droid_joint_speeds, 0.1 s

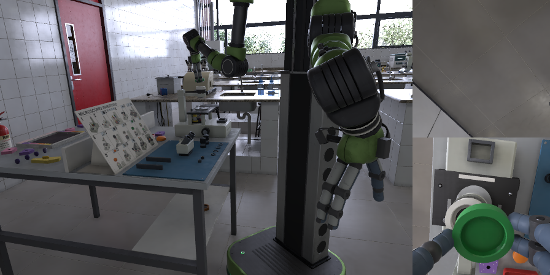R joints 77 2 121 -32 -95 -148, 100 -613 333, -10 7 -99, 55 84 0, 47, tips 0 -31 144, 12 33 146, -12 32 146. L joints 41 33 50 -27 -113 -45, 443 593 176, 0 0 -100, -100 0 0, 126, tips 0 75 145, 12 -74 147, -12 -74 147. Torso joints 819. Base. Camera 889 856 438, -47 -84 -27, -87 50 -4

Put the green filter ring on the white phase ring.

[0.07, 0.04, -0.09, 0.05, 0.04, 0.02, 0.75, 0.000, 0.000, 0.000, 0.000, 0.000, 0.000, 0.000, 0.000, 0.000, 0.00, 0.00, 0.00, 0.00, 0.00, 0.00, 0.00, 0.000, 0.000, 0.000, 0.000, 0.000, 0.000, 0.000, 0.000, 0.000, 0.000, 0.000, 0.000, 0.00]
